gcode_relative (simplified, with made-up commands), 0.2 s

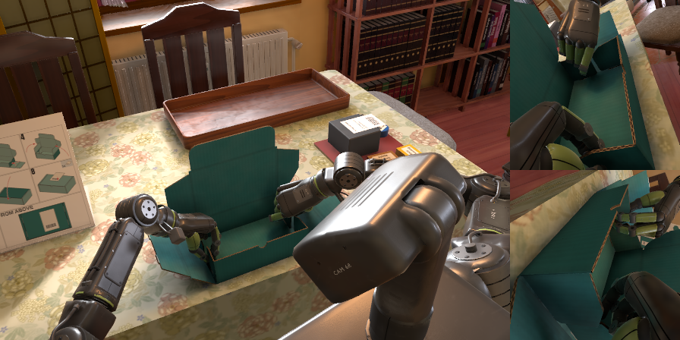R 514 -210 783, 55 -10 -83, 19 98 1, 14, tips 17 25 107, 17 66 107, 7 42 67, -10 40 63, -22 40 57. L 507 13 786, -14 -12 -98, -18 98 -10, 0, tips 13 -39 124, 23 -49 124, 6 -55 125, -10 -42 55, -22 -41 51. Base. Camera -176 300 1544, 69 -43 -58, -55 -83 -5

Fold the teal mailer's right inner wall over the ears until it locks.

T1 G91 G1 X-0.1 Y0.0 Z0.7 A0.0 B0.0 C0.0 S14.1
T1 M100 (thumb) -0.5 -1.3 0.0
T1 M100 (index) -0.4 2.5 0.0
T1 M100 (middle) -0.7 0.8 4.6
T1 M100 (ring) 0.1 0.0 1.4
T1 M100 (little) -0.5 0.1 1.0
